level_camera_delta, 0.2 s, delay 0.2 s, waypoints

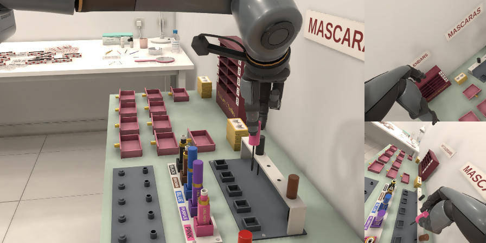R 125 255 592, 1 100 1, 30 -1 95, 10, tips 17 34 123, 25 61 124, 6 61 125, -13 42 57. L -25 57 1043, 0 100 0, -99 0 -12, 96, tips 17 13 122, 29 -106 123, 6 -107 125, -18 -107 121. Base. Camera 448, 0 39 92, 100 0 0

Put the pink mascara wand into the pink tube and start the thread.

R427487461501478501490t501511497i500494498m500495498r500500500 L499500500500500500500 B500500500
